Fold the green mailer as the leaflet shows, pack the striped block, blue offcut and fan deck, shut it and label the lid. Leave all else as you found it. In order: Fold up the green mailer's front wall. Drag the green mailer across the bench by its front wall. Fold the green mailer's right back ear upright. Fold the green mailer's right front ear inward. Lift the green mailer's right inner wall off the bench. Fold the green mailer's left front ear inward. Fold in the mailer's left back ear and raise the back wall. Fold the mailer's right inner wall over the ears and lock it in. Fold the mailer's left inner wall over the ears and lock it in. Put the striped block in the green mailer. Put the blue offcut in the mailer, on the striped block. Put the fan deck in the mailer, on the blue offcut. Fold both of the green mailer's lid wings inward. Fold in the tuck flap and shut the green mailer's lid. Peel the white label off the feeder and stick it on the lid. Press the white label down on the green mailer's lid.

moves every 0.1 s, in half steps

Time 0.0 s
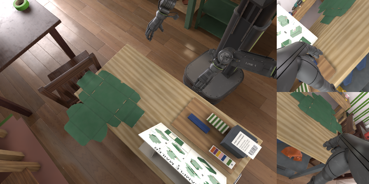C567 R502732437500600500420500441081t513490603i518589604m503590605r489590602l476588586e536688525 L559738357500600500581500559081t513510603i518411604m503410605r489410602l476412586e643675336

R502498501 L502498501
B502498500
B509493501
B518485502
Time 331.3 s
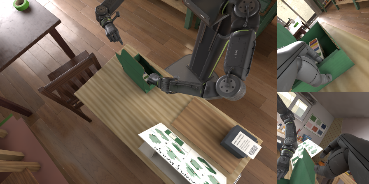C567 R456702404545566440518427434012t512522604i513557605m505537562r492534555l482533550e471695505 L497758371492599509564512424010t512479605i514451604m505462554r491465548l482465544e573679323

R501500502t500496501 L501480502t501504500i499486501m500501504r500501505
R501500504501498502500 L502470501t501501500i499492501m500501506r500501504l501501504
R500500508505494505500 L501458502m500501506l501501503
R499502512508492508500 L503452503t500499500r500500502l501501503
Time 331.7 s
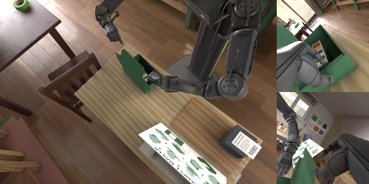C567 R456702404545567441520428433015t512520605i513558605m505537562r492534555l482533550e471695505 L497753371492599509564512425018t513482605i513440605m505463560r492466552l482467548e574677323

R498502516510488509500 L502446501
R497504518511486511500 L502446501m500500501r500500502
R496504522514484516500 L505444497500504500500r500500502l500500501
R498506524516480519500 L508444492498508499500e508468492
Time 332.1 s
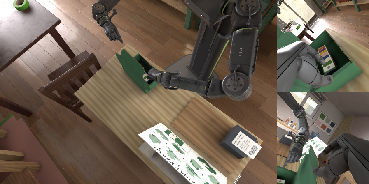C567 R455703408544575450531435430015t512520605i513558605m505537562r492534555l482533550e469692504 L497743371492599509564512424017t513481605i513440605m505463562r492466555l482467550e576672321

R497506528517478521500 L513444483494514500500
R496506530517476523500e482468489 L515444473489520501500
R496506532514474526500e480462490 L520444464487526503500
R496506532514474526500e479458492 L521446460487528503500
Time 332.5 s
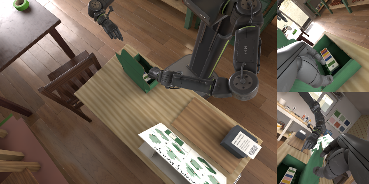C567 R454705413539585463550447431015t512520605i513558605m505537562r492534555l482533550e467687503 L500733365491600503554508416017t513481605i513440605m505463562r492466555l482467550e579666319

R498504522509480519500e485470494 L518462472491522502500
hold
R501500504 L505494497498504499500
hold
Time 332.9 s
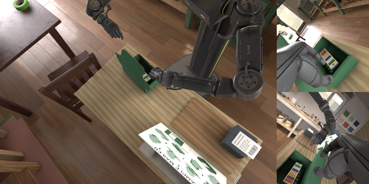C567 R453705416536588469557453433015t512520605i513558605m505537562r492534555l482533550e465683503 L501730363491600501548505412017t513481605i513440605m505463562r492466555l482467550e581664319

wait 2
L502500501
R506498502
L502502501
R506498502
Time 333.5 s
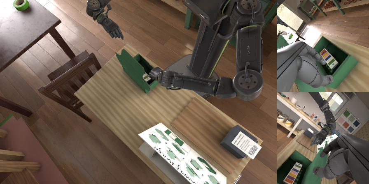C567 R453705416536588469557453433015t512520605i513558605m505537562r492534555l482533550e465683503 L501730362491600501548505412017t513481605i513440605m505463562r492466555l482467550e581664319

hold
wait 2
R502502501 L502502501
R502512501e499514496 L502514501e498516501
R502524501e499526498 L502524501e498528501
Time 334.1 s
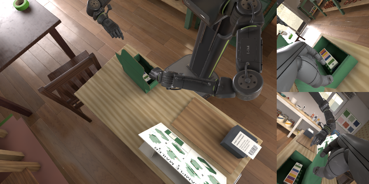C567 R454706416536588469557453433015t512520605i513558605m505537562r492534555l482533550e465684503 L501731362491600501548505412017t513481605i513440605m505463562r492466555l482467550e581665319

R502528501e499530498 L502528501e499532502
Re499520498
R503506503
R503500503
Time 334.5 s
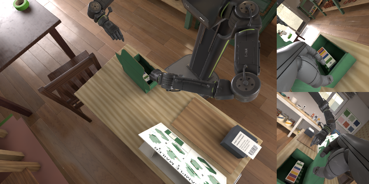C567 R453710416536588469557453433015t512520605i513558605m505537562r492534555l482533550e465687503 L501735362491600501548505412017t513481605i513440605m505463562r492466555l482467550e581669319

hold
hold
hold
B500499501
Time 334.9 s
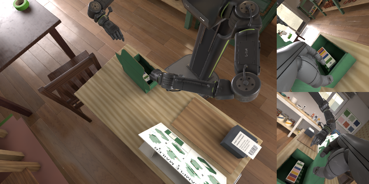C567 R453710416536588469557453433015t512520605i513558605m505537562r492534555l482533550e465687503 L501734362491600501548505412017t513481605i513440605m505463562r492466555l482467550e581669319

B500491510
B499477526
B499464540
B499461542
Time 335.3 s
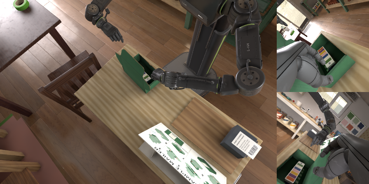C567 R452709414538588472563453438015t512520605i513558605m505537562r492534555l482533550e457687503 L503735365491600500555505416017t513481605i513440605m505463562r492466555l482467550e585669326

B500469532
B500485516
hold
hold
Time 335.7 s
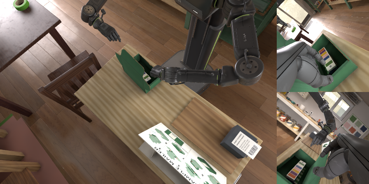C567 R449710414540588474565453440015t512520605i513558605m505537562r492534555l482533550e449687502 L503735367491600500558505419017t513481605i513440605m505463562r492466555l482467550e588669334

hold
hold
hold
hold
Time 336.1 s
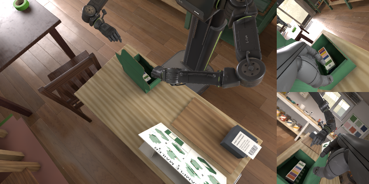C567 R449710414539588473565453440015t512520605i513558605m505537562r492534555l482533550e450687502 L503734367491600500558505419017t513481605i513440605m505463562r492466555l482467550e588669333

hold
hold
hold
hold
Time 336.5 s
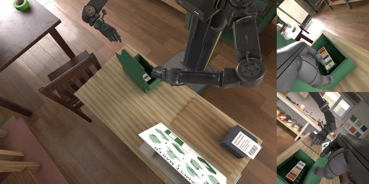C567 R450710414539588474565453440015t512520605i513558605m505537562r492534555l482533550e450687502 L504735367491600500558505419017t513481605i513440605m505463562r492466555l482467550e588669333

hold
R497498495500488516500e491482481 L499472498499516502500t500499500
R495498488498474532500e482460466 L496448491498530506500t500494499i500505499
R494498482494464544500e478446457 L492432483498540508500t500499500i500501500
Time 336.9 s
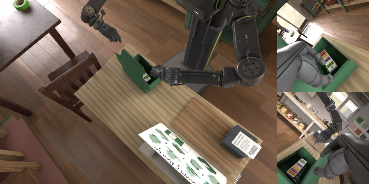C567 R449710413534591475572458445015t512520605i513558605m505537562r492534555l482533550e449685500 L503731366490599500552505415015t513480604i513441605m505463562r492466555l482467550e588668333

R494500482492464544500e480442459 L489434480498542508500
R496504484491466541500e485450465 L485442479497542510500
R495506486488466538500e489460470 L482450481499540510500
R495506486487468534500e494472476 L478458475498536514500
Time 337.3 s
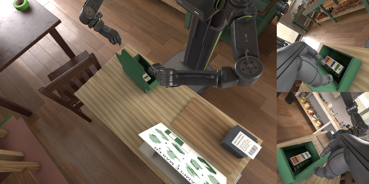C567 R447711410514596475591478466015t512520605i513558605m505537562r492534555l482533550e446676495 L500720362484599503526507404015t513480604i513441605m505463562r492466555l482467550e584666333

R497506487486472527500e494476476 L471466469500536516500
R497508487490478522500e496478478 L464472464499534518500
R499510487491482518500e496478482 L460478462499532520500
R499512487492486514500e497482481 L464482465499526518500
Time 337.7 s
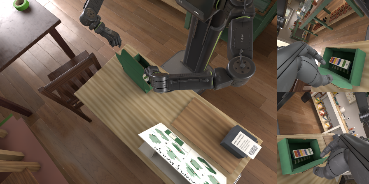C567 R446713407505595470597489480015t512520605i513558605m505537562r492534555l482533550e445672492 L493715356474596507506508401015t513480604i513441605m505463562r492466555l482467550e577666334

R499514487494490509500e499490481 L470490471500518515500
R502516486497494505500e499494479 L477500484500510508500
R504520486e501498482 L483512493
R506522487e499496479 L487520503
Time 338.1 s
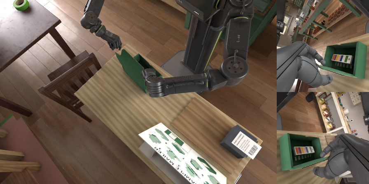C567 R446716404503595469598491484015t512520605i513558605m505537562r492534555l482533550e445670489 L489715353470595509499509400015t513480604i513441605m505463562r492466555l482467550e572668335

R505518491e500498484 L490520506
R503512495e500500485 L494514507
Re500500492 L499506504
hold
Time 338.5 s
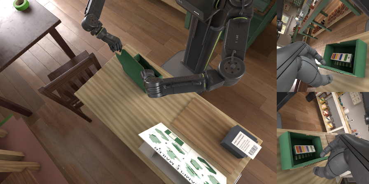C567 R446718403503595469598491484015t512520605i513558605m505537562r492534555l482533550e445670487 L487718354470595508499509400015t513480604i513441605m505463562r492466555l482467550e570669336

hold
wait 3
R499498502
hold
hold
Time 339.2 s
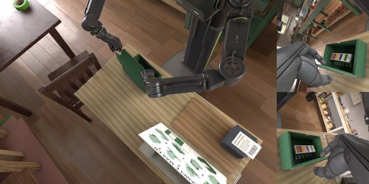C567 R446718403503595469598491484015t512520605i513558605m505537562r492534555l482533550e445670487 L488718354470595508499509400015t513480604i513441605m505463562r492466555l482467550e571669336

hold
R502512501 L502510501
R502524501 L500524500
R501534498 L500534500
R501538498 L500538500
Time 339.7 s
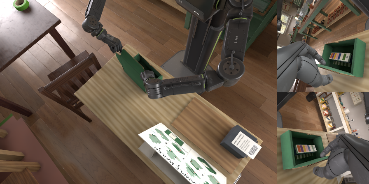C567 R446721403503595469598491484015t512520605i513558605m505537562r492534555l482533550e445671487 L487721353470595508499509400015t513480604i513441605m505463562r492466555l482467550e570671336

R501538498 L500538500
R502536499500500500500 L500536500502500501500
R502524501 L500524500
L502512501
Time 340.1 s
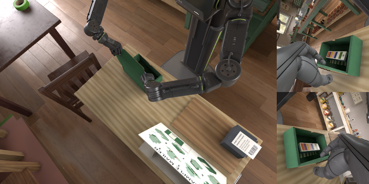C567 R445728403504595469598491484015t512520605i513558605m505537562r492534555l482533550e445675486 L487727353470595509499510400015t513480604i513441605m505463562r492466555l482467550e569674337

hold
hold
hold
R509500506492544500500t500507500i500495500e500496556 L509500506500456506500t500495500i499505500e556496486
R516502510485588500500e502492608 L513502514500414515500e605488478
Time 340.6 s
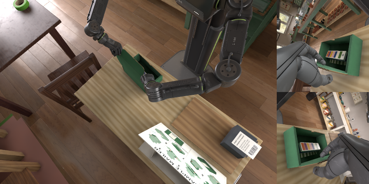C567 R445728402502595468597491479013t512521605i513557605m505537562r492534555l482533550e445675487 L487728353469595508504509401014t513479604i513442605m505463562r492466555l482467550e571674336

R524502517482610504500t500506500i500495500e505482628 L521502522497392518500t500495500i500505500e622474479
R530498518483602508500t501500500i500495500e508470602 L523498529495398519500t500501500i501506500
R530498512483580508500i500495500e506462564 L517498529495418517500i501506500
R528500505482562506500i501493500e504470538 L511500528499438518500i501508499e534468497
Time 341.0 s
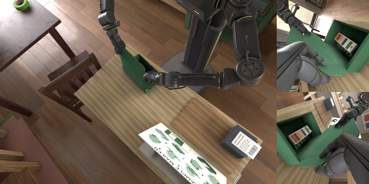C567 R449729405477591466570491429010t511523605i513555606m505537562r492534555l482533550e446670506 L490729356463591483559509419012t510479605i513445607m505463562r492466555l482467550e588668333

R528500503482550504500i501491499e507496529 L509500529499450518500i500510499e531508500
R535502501481550503500i501490499e515544531 L509502536501452519500i500510499e535564507
R541502501478554504500i501490498 L506502539501446521500i501509499
R539500494476550504500t502509498i501492497 L498500539500450525500t502492499i501507498
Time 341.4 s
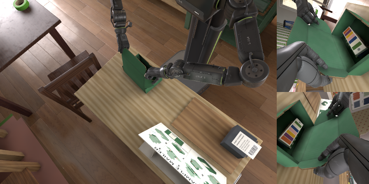C567 R454730405465587466546485412008t511521605i514546606m505537562r492534555l482533550e448674511 L491730361461588472578516440010t511481605i514455606m505463562r492466555l482467550e593674334

R535498487476538506500t503516496i502489495m500500498r500500498l501500498 L491498535497462526500t503485497i502510495m500500498r500500498l500500498
R530500479478524506500t503521494i503486493m500500497 L485498531498474524500t503480494i503514492m500500497l501500498
R527500478480518505500t503518494r500500497 L484500529499482520500t503483495r500500497
R523502485484510506500i502490495m500500497l501500498 L491502525496490515500t503484495i502509496m500500497l501500498
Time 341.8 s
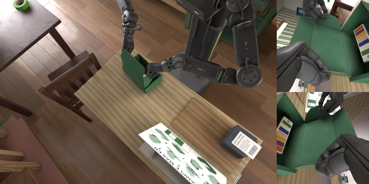C567 R459729402456582463530474408000t511528604i515539603m505537560r492534553l482533548e452686511 L489729366455582463585526455000t511473603i515463602m505463559r492466553l483467548e594687338

R518504494489504511500i502490495r500500498 L499504520490498514500t503486495r500500498
R518508503490498514500i502489494m500500497r500500498l500500498 L506508516486502513500t503486495i502510495m500500497r500500498l500500498
R516512509490498516500r500500498l500500498 L510512515486502513500t503486495i502512494r500500498l500500498
R519518515484498521500i502488494m500500497r500500498 L516518517483500518500m500500498r500500498
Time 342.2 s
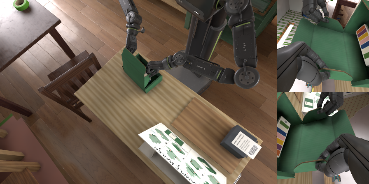C567 R461730402450576458531470410000t512529603i515539603m505537557r492533551l482533546e454692512 L489730369449575458583530454000t511472603i515462603m505463556r492466551l482467546e595693340

R523524521478498529500 L523524521476500527500m500500498r500500498l500499498
R529532524472498536500m500500498r500501498l500501498 L529532522468502533500
R529538524471498540500 L531538523465502536500m500500498r500499498e549564548
R527540524471498540500 L527540522466502534500
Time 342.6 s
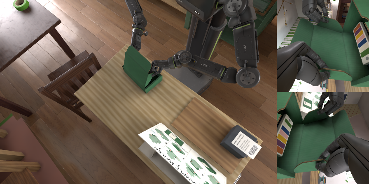C567 R465734405438558447538463415000t512530603i515540603m506537554r492534548l482534544e462701518 L493734372438558448577537448000t511472603i516462603m505463554r492466548l482466544e603702346

R523540521473498538500t502513496m500501499r500501499l500501499e561556529 L524540519466502532500
R520538518476500535500 L521538516469502529500
R517534515482500530500 L517536513473502524500m500499499r500499499l500499499
R511530511485500525500 L512530509478500519500
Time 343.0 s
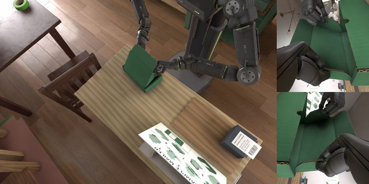C567 R468739408429536440546460421000t512529604i515539603m505538553r492535548l482535543e471710523 L497739375428536440570540441000t511472603i516462603m505463553r492465548l482466544e608710354

R508524508489498520500m500500499r499501499 L509524506482500514500
R504516509502494523500t503515495i502486494 L510516503477506500500
R497508512521490528500 L512510495467510483500
R495504511528490526500 L510504492468512479500
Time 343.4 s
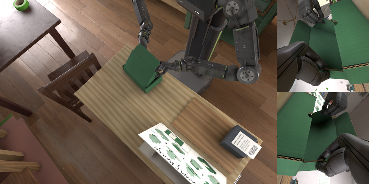C567 R469742410426526438554467423000t512529604i515539604m506538552r491536547l482535543e473711524 L498742375426526438567533434000t511472603i516462603m505462552r492465547l482465543e610711355

R496500507
hold
R499498502501498502500i502485492 L502498499499500498500
Lt503487496i502514493r499499500
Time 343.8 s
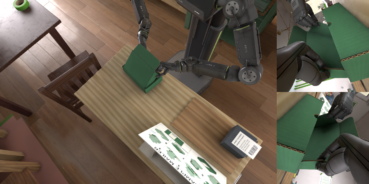C567 R468742411426526438558478422000t512530604i515540604m506538552r491536547l482535543e471709524 L499742375425525438567522429000t512471603i515462604m505462552r492465547l482465543e610709354

R499500502
hold
hold
R501500502500502500500t502513496i502486493
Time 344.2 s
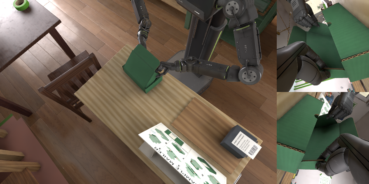C567 R468742411427526437559478422000t512530604i515540604m506538552r491536547l482535543e471708525 L499742375426526438567522429000t512471603i515461604m505462552r491464547l482465543e610709354

Rt501506498i501494497
R505498505t500499500i501500500
R508496508i500501500
R520494518t500498500i499501500
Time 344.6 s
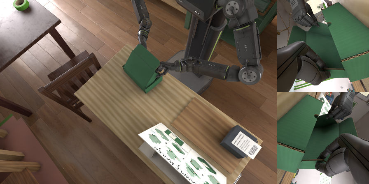C567 R469742411426526438558478422000t512529604i515543605m506538552r491536547l482535543e471708525 L499742374426526438567522429000t512472604i515462604m505462552r491464547l482465543e610709354

R530492527t500497500i499501499
R537488531t500496500i500502499
R533484532502500501500t500491500i499513499m500499504r500500503l500500502
R512480534510500494500t500486500i498522499m500498504r500499503l500499503
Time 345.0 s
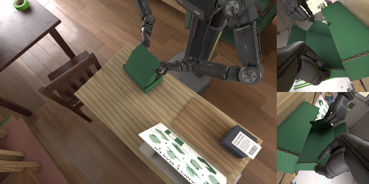C567 R474740416426526438558478422009t512522604i514551604m506537554r491535548l482535544e473707528 L499742374426526438567522429000t512472604i515462604m505462552r491464547l482465543e610709354

R483476539522500489500i498518501m500500505r500498506l501498505
R455470552537502477500t501494500m500500505r500500504l500499503
R438464562550504468500m500500505r500500503l500500503
R438458560555506457500m500500504r500500502l500500501
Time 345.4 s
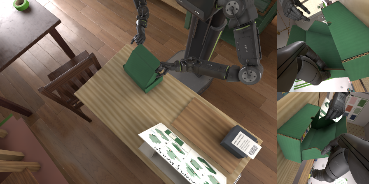C567 R467736425431549447555489417025t513514604i513565605m506536561r491535553l481533548e466693534 L499742374426526438567522429000t512472604i515462604m505462552r491464547l482465543e610709354

R450454549553508450500l501500501
R472444526542510443500l501500501
R493434504533512438500r500500501
R509422484525512436500l500500501
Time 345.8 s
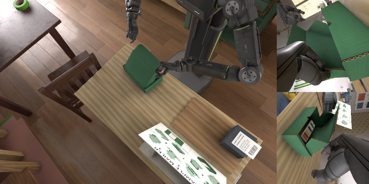C567 R462727430449580467547493412025t513514604i513565605m506537562r491534555l482533549e461675536 L499742374426526438567522429000t512472604i515462604m505462552r491464547l482465543e610709354

R520418472520510435500
R528426466516508440500
R531440463512508449500
R536464460510506461500
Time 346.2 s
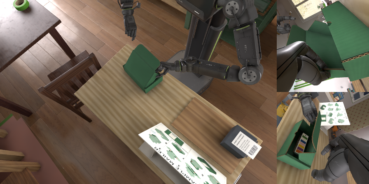C567 R467716425477595477539487409025t513514604i513565605m506537562r491534555l482533550e456673530 L499742374426526438567522429000t512472604i515462604m505462552r491464547l482465543e610709354

R539482456508506471500
R546494452508506477500e471522436
R551498449507506481500e474524427
R556498445508504486500e475526417
